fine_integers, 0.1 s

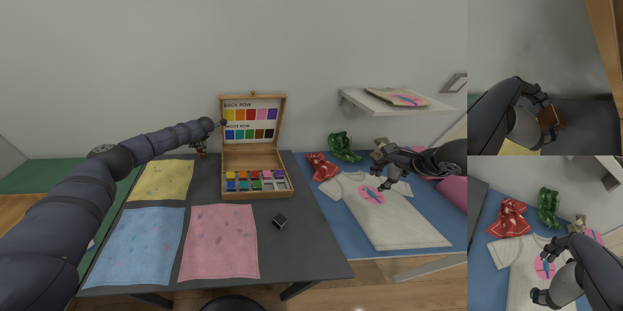R 498 -431 972, 0 0 -100, 96 -29 0, 51, tips 14 14 124, 24 80 125, 6 81 125, -9 40 66, -22 39 59. L 721 223 863, 0 0 -100, -71 -70 0, 31, tips 15 -23 124, 24 -70 125, 7 -70 125, -10 -41 57, -21 -41 51. Base. Head 5 42. Camera 134 7 1371, 74 7 -67, 9 -100 0
49820,-43078,97240,25188,18713,-1,5134,1448,1401,12427,2378,8016,12500,645,8053,12531,-950,4015,6600,-2158,3942,5927,72109,22274,86282,-28927,12165,2,3124,1483,-2349,12409,2389,-6965,12531,658,-6980,12488,-960,-4128,5700,-2110,-4098,5145,0,0,0,879,7314

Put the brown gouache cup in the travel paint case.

49825,-43071,97229,25186,18711,3,5155,1455,1377,12427,2376,8037,12502,642,8031,12462,-950,4015,6608,-2141,3944,5935,72034,22156,89265,-28819,12417,5,1640,1595,-3681,12109,2288,-6196,12345,598,-6320,12316,-1043,-4195,5645,-2059,-4078,5163,0,0,0,895,7318
